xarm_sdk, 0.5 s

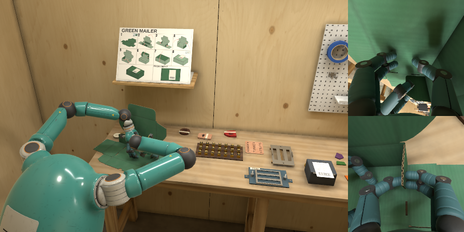R 581 -81 853, 68 6 -73, 3 -100 -5, 0, tips 0 -11 129, 12 6 130, -12 5 130. L 556 4 840, -6 -35 -93, 100 0 -7, 30, tips 0 21 143, 12 -27 144, -12 -25 146. Base. Camera -609 -904 1863, 76 44 -47, 49 -87 -2
right.set_servo_cartesian([580.6, -81.3, 853.0, -176.0, -42.8, -0.8])
right.set_gripper_position(0)
right.move_thumb(0.0, -10.5, 129.1)
right.move_index(11.5, 5.9, 129.6)
right.move_middle(-11.5, 5.1, 130.3)
left.set_servo_cartesian([556.1, 3.6, 839.8, -175.9, 20.5, 91.5])
left.set_gripper_position(199)
left.move_thumb(0.0, 20.7, 143.2)
left.move_index(11.5, -27.0, 143.9)
left.move_middle(-11.5, -24.9, 146.4)
base.move(0.0, 0.0, 0.0)

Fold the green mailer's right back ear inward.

right.set_servo_cartesian([582.0, -81.2, 852.0, -176.0, -42.8, -0.8])
right.move_thumb(0.0, -2.3, 123.2)
right.move_index(11.5, -2.4, 126.1)
right.move_middle(-11.5, -2.8, 124.3)
left.set_servo_cartesian([556.3, 4.5, 822.9, -175.8, 20.4, 91.4])
left.set_gripper_position(226)
left.move_thumb(0.0, 25.3, 145.2)
left.move_index(11.5, -26.2, 146.0)
left.move_middle(-11.5, -24.1, 146.3)
base.move(0.0, -0.2, 0.0)
